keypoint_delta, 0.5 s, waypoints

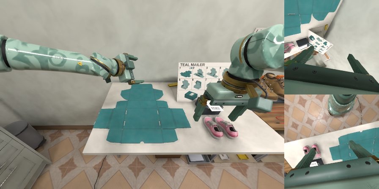R 241 267 220, 0 100 0, -100 0 0, 110. L -20 218 480, 60 39 70, -27 -72 64, 110. Base. Head 0 38. Camera 1394, 0 62 79, 100 0 0

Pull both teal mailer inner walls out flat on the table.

R500500500 L495527520627463381455515539 B500500500 E500501
